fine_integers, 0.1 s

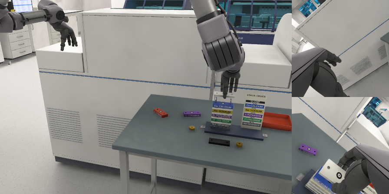R 369 -407 191, 0 -1 -100, 100 5 0, 38, tips 14 21 124, 23 73 125, 5 73 125, -13 73 122, -32 68 109. L 398 395 359, 0 0 -100, -100 0 0, 96, tips 15 12 123, 26 -105 124, 5 -106 125, -16 -106 122, -40 -102 103. Base. Camera -784 -376 628, 89 26 -38, 28 -96 -1
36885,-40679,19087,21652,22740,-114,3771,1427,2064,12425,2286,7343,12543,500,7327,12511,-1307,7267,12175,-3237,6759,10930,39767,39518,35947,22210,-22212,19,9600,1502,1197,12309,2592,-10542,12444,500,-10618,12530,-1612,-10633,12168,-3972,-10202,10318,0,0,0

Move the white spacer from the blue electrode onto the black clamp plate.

34764,-40708,19787,21654,22764,-116,2307,1727,3864,12025,2186,6143,12343,500,6727,12411,-1307,6967,12075,-3196,6737,10927,39742,39521,35941,22214,-22213,10,9600,1502,1196,12309,2592,-10542,12444,500,-10618,12530,-1612,-10633,12168,-3972,-10202,10318,-11,-3,-4
